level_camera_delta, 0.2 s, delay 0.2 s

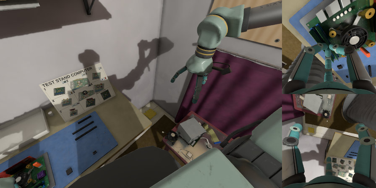R 220 332 374, 0 100 0, -90 0 -43, 142, tips 0 -82 147, 71 41 147, -71 41 147. L -496 620 27, -1 100 2, -66 -2 75, 4, tips 0 9 145, 8 -7 147, -7 -7 146. Base. Camera 1477, 0 71 70, 100 0 0

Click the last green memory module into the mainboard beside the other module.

R500500500 L501485500500500500499t500499500i499501500m501501500 B500500500
